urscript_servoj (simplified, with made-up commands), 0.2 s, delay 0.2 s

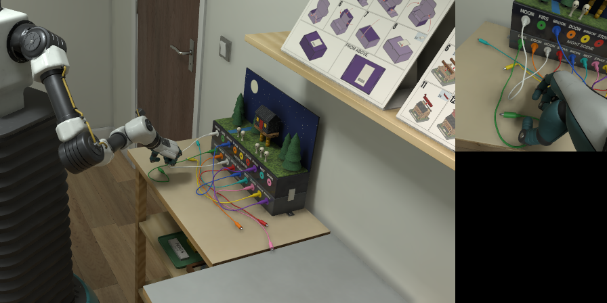R joints -33 42 117 2 -47 85, 339 -394 61, 25 26 -93, 72 -70 0, 19, tips 17 22 107, 17 69 108, 6 43 75, -10 40 66, -22 39 60. Torso joints 424. Base. Camera -1148 -1362 1067, 79 39 -47, 48 -88 8
servoj([-0.5760, 0.7386, 2.0338, 0.0383, -0.8212, 1.4900])
rq_move(204)
set_thumb([0.017, 0.022, 0.107])
set_index([0.017, 0.069, 0.108])
set_middle([0.006, 0.043, 0.075])
set_ring([-0.010, 0.040, 0.066])
set_little([-0.022, 0.039, 0.060])
set_torso([0.424])
set_base([0.000, 0.000, 0.0000])

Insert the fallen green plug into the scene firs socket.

servoj([-0.5908, 0.7658, 1.9861, 0.1276, -0.6750, 1.3870])
rq_move(214)
set_thumb([0.017, 0.025, 0.106])
set_index([0.018, 0.066, 0.107])
set_middle([0.006, 0.043, 0.074])
set_little([-0.021, 0.039, 0.060])
set_base([0.000, 0.000, 0.0001])
